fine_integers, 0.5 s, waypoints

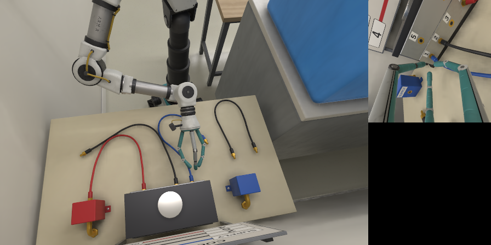R 626 -219 943, 86 -24 -46, -44 12 -89, 26, tips 0 -19 199, 17 10 199, -17 10 199. Base. Camera 731 -354 1716, -35 21 -91, 42 90 5
62565,-21872,94283,-13565,17911,-10926,2605,0,-1937,19941,1690,988,19940,-1679,958,19927,0,0,0

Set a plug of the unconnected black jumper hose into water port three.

59258,-2357,93267,-16110,19275,-8112,2654,0,-1874,19983,1723,999,19949,-1718,971,19937,5,-2,-2
